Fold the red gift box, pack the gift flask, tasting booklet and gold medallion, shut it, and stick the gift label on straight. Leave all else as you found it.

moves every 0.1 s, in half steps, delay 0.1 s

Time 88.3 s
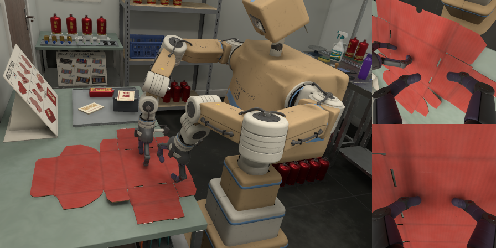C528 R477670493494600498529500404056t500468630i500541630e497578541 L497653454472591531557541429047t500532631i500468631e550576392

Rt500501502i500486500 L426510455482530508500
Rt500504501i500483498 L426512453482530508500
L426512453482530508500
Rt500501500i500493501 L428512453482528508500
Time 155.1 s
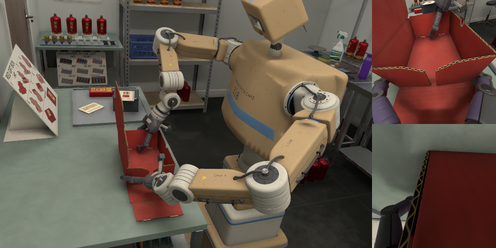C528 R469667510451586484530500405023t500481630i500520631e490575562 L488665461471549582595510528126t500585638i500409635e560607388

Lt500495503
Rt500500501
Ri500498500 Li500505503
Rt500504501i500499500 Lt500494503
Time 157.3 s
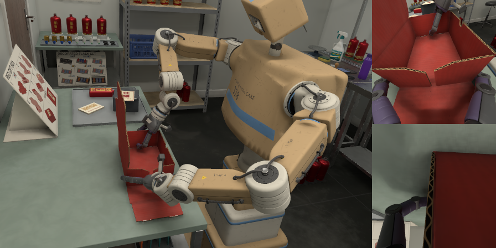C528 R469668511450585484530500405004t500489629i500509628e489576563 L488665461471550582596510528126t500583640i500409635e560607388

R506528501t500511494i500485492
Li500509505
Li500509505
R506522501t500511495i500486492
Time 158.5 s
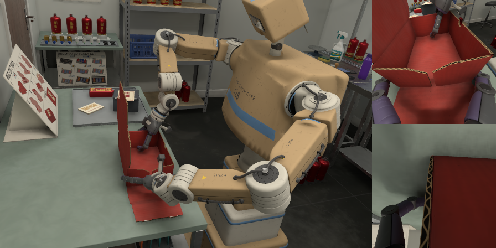C528 R469670511454587485530499405019t500481630i500516629e489577564 L488665460471550582596510528126t500583640i500410636e559607388

hold
Ri500502501
Ri500503502 Lt500495503i500508504
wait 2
Ri500504502 Lt500512491i500496499
Lt500516488i500492497
Lt500518486i500491496
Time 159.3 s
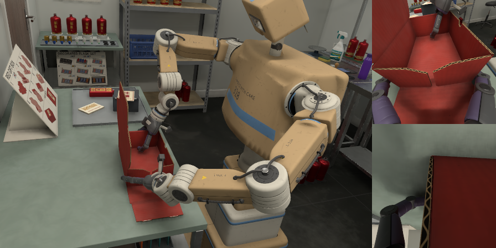C528 R469670511454587484530499405021t500480630i500518630e489577564 L488665461471549582596510528126t500589636i500408635e559607388

Ri500504503 Lt500509493i500492495
hold
Ri500505503
L505484487i500499499
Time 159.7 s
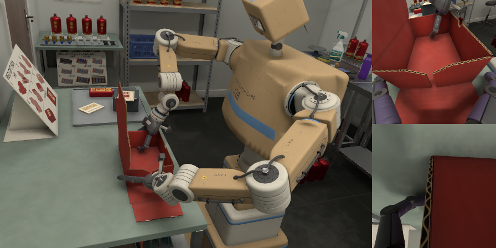C528 R469670511453587485530499405021t500480630i500518630e489577564 L488665461471549582596511528126t500602626i500398629e559607388

L513460462500498500500i500500499
L517442442
Ri500505504 L520436439500498500500
Ri500506504 L515450452
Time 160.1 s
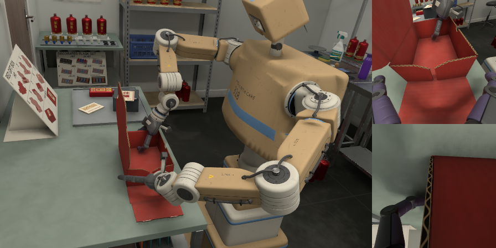C528 R469670511453587485530499405021t500480630i500518630e489577564 L490657452470550581595511529126t500602626i500398629e566601382

L507474477
L502492498500500500500
L501498504
Ri500507504
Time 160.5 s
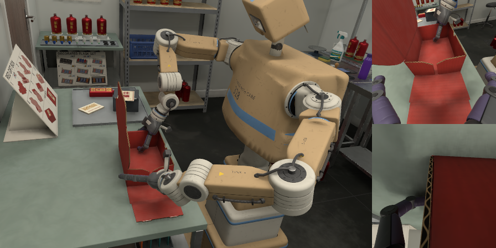C528 R469670511453587485530499405021t500480630i500518630e489577564 L491652447469549581595511530126t500602626i500398629e568599380

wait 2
Ri500507505
L499498504
Ri500508505
L502498502
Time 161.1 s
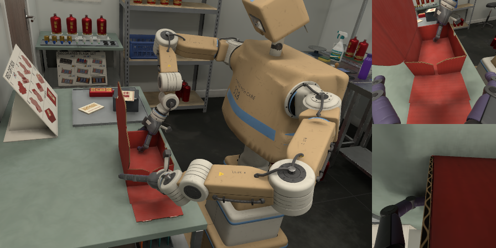C528 R469669511453587485530499405021t500480630i500518630e489577564 L491652447469549581595511530126t500602626i500398629e567600380

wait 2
Lt500496504i500503503
Ri500509505 Lt500488511i500512510
Lt500479516i500522515
Lt500478515i500524514
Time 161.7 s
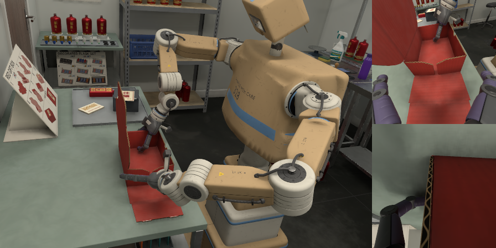C528 R469669511453587485530499405021t500480630i500518630e489577564 L491652447469549581595511530126t500590637i500408637e568600380

Lt500484509
Ri500509506 Li500509504
hold
hold
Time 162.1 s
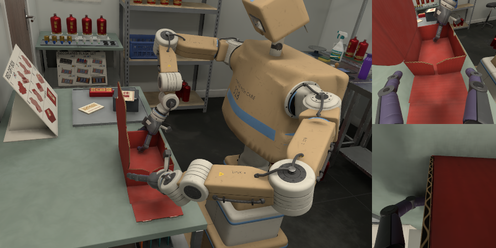C528 R469669511453587485530499405022t500480630i500518630e489577564 L491652447469549581595511530126t500574646i500425646e568600380

Ri500510506 L503498495483510513500t500495500i500507500
L505500485466522525500t500488500i500513500
L507500479458526532500t500488500i500512500
L506500481458526532500t500490500i500512500
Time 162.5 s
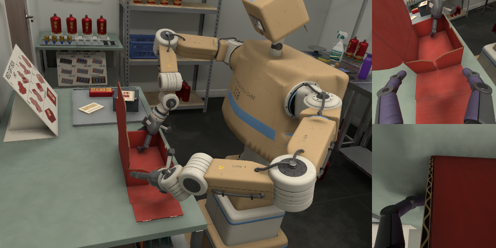C528 R469669511453587485530499405022t500480630i500519630e489577564 L492653444470560574594530514109t500563646i500437647e567594379

L506500481458526532500t500494500i500512500e495462497
L507500479459528530500t500495500i500512500e494462499
L507500479459532528500t500495500i500512500e489464502
Ri500511506 L508500481460534524500t500494500i500512495
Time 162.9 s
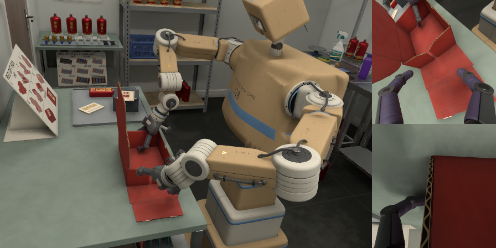C528 R469669511453587485530499405022t500480630i500519630e489577564 L493653439469573561585550483087t500555646i500451646e566587379

L508500481458536521500t500492500i500512490
L506500483459536520500t500492500i500512485
L506500483459536520500t500491497i500504493
L506500481459538518500t500492494i500504494
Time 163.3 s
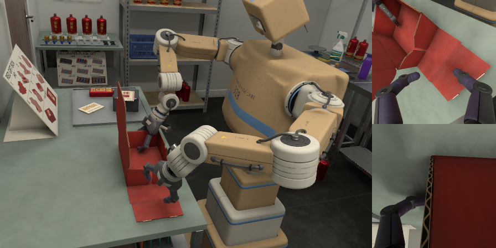C528 R469669511453587485530499405022t500480630i500519630e489577564 L495654434471584546567552447062t500545646i500466634e564581380

L506500481460540516500t500492491
L506502481461542512500t500493491i500502497
L506502481459542509500t500496494
L506502483461540508500t500497496e477466521
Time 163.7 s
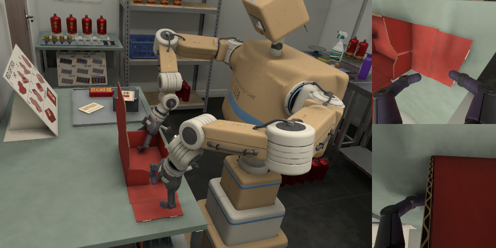C528 R469669511453587485530499405022t500480630i500519630e489577564 L496655429473592529541538417050t500536635i500468631e560575383

Ri500511507 L505506485468532507500t500498496
Ri500512507 L505514487474520505500t500497499i500501500
L506520491484510500500t500498502i500506499
L504524493492502498500t500499499i500499500
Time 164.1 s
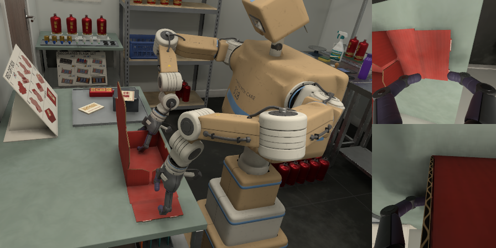C528 R469669511453587484530499405022t500480630i500519630e489577564 L497659425474595516524522406046t500533633i500470630e557572386

L504526493494498499500t500500497i500498500
L503526495494498499500
L502514498
hold
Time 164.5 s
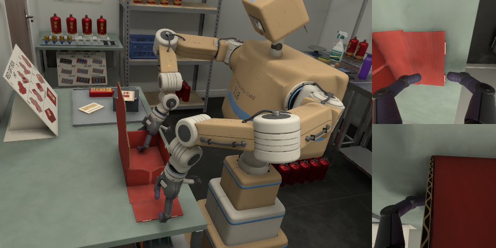C528 R469669511453587484530499405022t500480630i500519630e489577564 L497664424475596512525519405048t500533630i500468630e556574387

hold
L500520502
L499540504
L498532508
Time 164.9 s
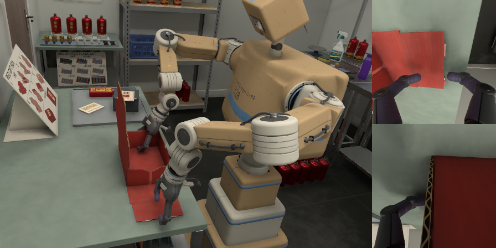C528 R469669511453587484530499405022t500480630i500519630e489577564 L497668424475596512526519405048t500533630i500468630e555577387

Ri500512507 L497510514
L497502516
L497502516t500499501
L499502512
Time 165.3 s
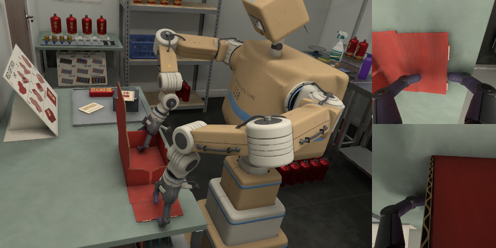C528 R469669511453587484530499405022t500480630i500519630e489577564 L496669426475596511526518405049t500534629i500468630e553578389

L500500508
L500494508t500498501
L500488508
Ri500513507 L500482508
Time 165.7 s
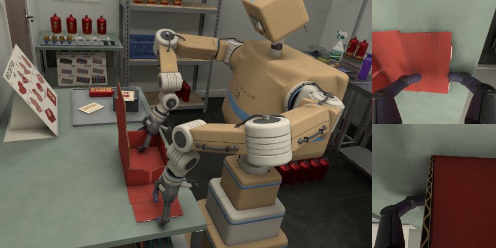C528 R469669511453587484530499405022t500480630i500519630e489577564 L496669426475596512525518405050t500535631i500468630e553578389

L501480506t500496500
L500478508502502500500t500495499
L498476508
L498476510504500501500t500494498
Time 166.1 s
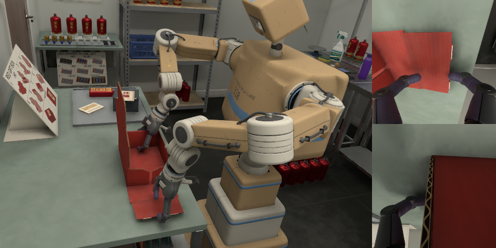C528 R469669511453587484530499405022t500480630i500519630e489577564 L496665426475596512525519405050t500535632i500468630e554576389

L500476510506500501500t500494498
L500478508517504506500t500493498
L501478506529508508500
L503480505536508512500e554514461
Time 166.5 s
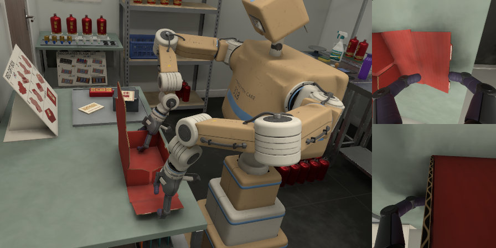C528 R469669511453587484530499405022t500480630i500519630e489577564 L496661427472593523522530407050t500535631i500468630e559576384

Re501510486 L503480507538508513500t500493499e553520463
L503480507538510513500
L503482505538510513500t500493500
L503482503536508512500t500494501
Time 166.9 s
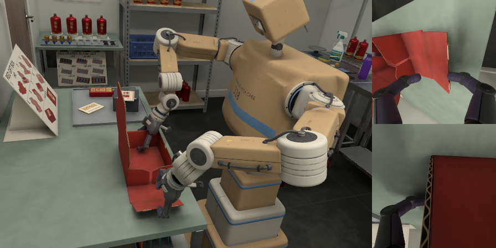C528 R469669511453587484530499405022t500480630i500519631e489576564 L497657427467581548514554417047t500532630i500468630e569580377

L503480505536508512500
L500470510532508511500
L498462516526506510500t500498501
L497462524517504506500t500500501
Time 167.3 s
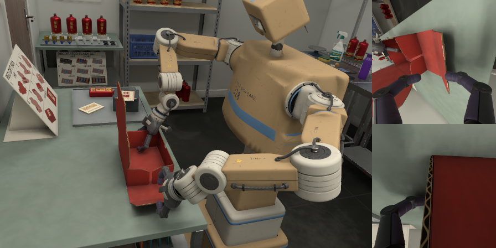C528 R469669511453587484530499405023t500480630i500519631e489576564 L497651429465566566505572430043t500528631i500468630e575584374

L495466523t500504499
L494468525
L495470523t500503498
L497480516t500502499
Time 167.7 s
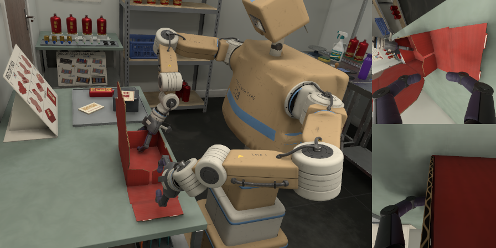C528 R469669511453587484530499405023t500480630i500520631e489576564 L495645433465564568504574433047t500531630i500468630e574583375

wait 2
Ri500512507
L502500500498500500500
L503508495487496495500
L505514489473494492500
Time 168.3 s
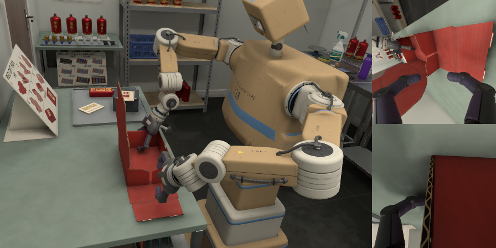C528 R469669511453587484530499405023t500480630i500520631e489576563 L495645434465565567505573432048t500533630i500468630e574582375

Ri500512507 L503518484466492488500
L504520482464492488500e470464516
Ri500511507 L504520482466492488500
L506522483465492490500
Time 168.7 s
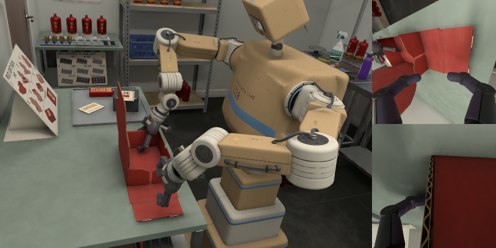C528 R469669511453587484530499405023t500480630i500520631e489576563 L496650429467581548514554417048t500533630i500468630e568576378

L505530485465492490500
L503538486464492488500
L502552490466494488500
L501562494469494491500
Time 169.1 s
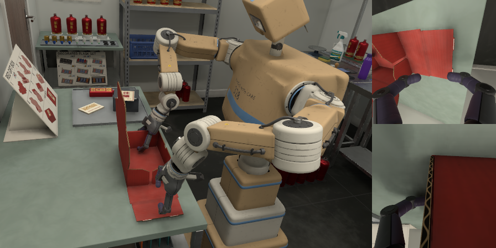C528 R469669511453587484530499405023t500480630i500519631e489576563 L497657425472593524522531407048t500533630i500468630e560574384

L503560497481496494500
L502546500490498498500
L501524506
L498508510
